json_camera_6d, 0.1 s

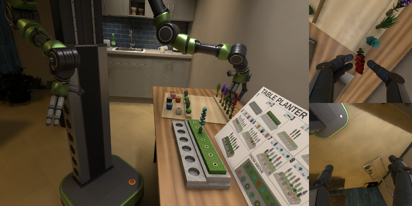R -387 53 658, -24 97 8, 42 18 -89, 126, tips 0 -75 146, 12 74 147, -12 74 147. L 429 -26 896, -7 92 39, 90 -11 41, 32, tips 0 24 146, 12 -25 146, -12 -25 147. Base. Camera 453, 6 -92 -40
{"right": {"position": [-0.387, 0.053, 0.658], "rotation": [0.876, 0.176, 0.449, 0.421, 0.177, -0.890], "gripper": 0.126, "thumb": [0.000, -0.075, 0.146], "index": [0.012, 0.074, 0.147], "middle": [-0.012, 0.074, 0.147]}, "left": {"position": [0.429, -0.026, 0.896], "rotation": [-0.422, -0.385, 0.821, 0.904, -0.111, 0.413], "gripper": 0.032, "thumb": [0.000, 0.024, 0.146], "index": [0.012, -0.025, 0.146], "middle": [-0.012, -0.025, 0.147]}, "base": [0.000, 0.000, 0.000]}

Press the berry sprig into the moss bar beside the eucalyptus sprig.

{"right": {"position": [-0.387, 0.053, 0.658], "rotation": [0.876, 0.176, 0.449, 0.421, 0.177, -0.890], "gripper": 0.126, "thumb": [0.000, -0.075, 0.146], "index": [0.012, 0.074, 0.147], "middle": [-0.012, 0.074, 0.147]}, "left": {"position": [0.428, -0.020, 0.899], "rotation": [-0.422, -0.383, 0.822, 0.904, -0.112, 0.412], "gripper": 0.023, "thumb": [0.000, 0.018, 0.146], "index": [0.012, -0.021, 0.146], "middle": [-0.012, -0.020, 0.147]}, "base": [0.000, 0.000, 0.000]}
